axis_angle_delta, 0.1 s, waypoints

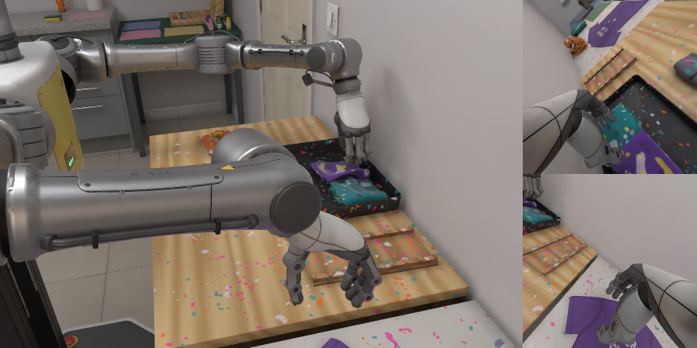R 514 -497 981, -8 1 -100, 100 0 -8, 59, tips 12 13 134, 25 88 135, 7 88 135, -11 89 131. L 754 8 913, 10 26 -96, 0 97 26, 48, tips 13 -19 134, 25 -83 136, 7 -83 135, -11 -83 132. Base. Camera 350 -932 1427, 17 85 -49, 98 -22 -4

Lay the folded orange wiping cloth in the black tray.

right position: 0.0 0.0 0.0; gripper: 5.9; thumb: 0.0 0.0 0.0; index: 0.0 -0.1 0.0; middle: -0.1 -0.1 0.0; ring: 0.0 -0.1 0.0
left position: 0.0 0.0 0.0; rotation: 0.77 0.63 -0.02 0.2; gripper: 4.8; thumb: 0.0 0.1 0.0; index: 0.0 -0.1 0.0; middle: 0.0 -0.1 0.0; ring: 0.0 -0.1 0.0
base: 0.0 -0.1 0.0
